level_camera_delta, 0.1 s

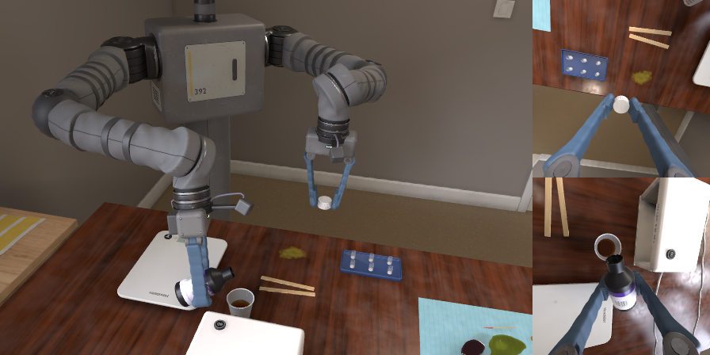R -98 586 608, 10 95 -31, 2 -31 -95, 40. L 144 527 833, 0 100 0, -98 0 20, 28. Camera 656, 1 49 87, 100 -3 0

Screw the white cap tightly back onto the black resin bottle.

R507487530508497485490 L500500500500500500490
